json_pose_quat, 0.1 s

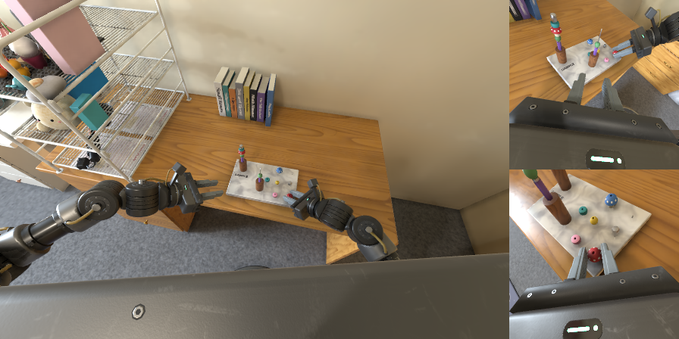R 438 -156 780, 62 46 -63, 59 -81 0, 26. L 420 99 906, 36 -77 -53, -90 -43 0, 32. Camera 120 -4 1469, 54 -3 -84, -6 -100 0
{"right": {"position": [0.438, -0.156, 0.780], "rotation": [0.133, -0.859, -0.281, -0.407], "gripper": 0.026}, "left": {"position": [0.420, 0.099, 0.906], "rotation": [0.259, 0.740, -0.466, 0.409], "gripper": 0.032}}

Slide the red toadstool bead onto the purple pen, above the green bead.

{"right": {"position": [0.438, -0.156, 0.785], "rotation": [0.132, -0.860, -0.277, -0.408], "gripper": 0.020}}
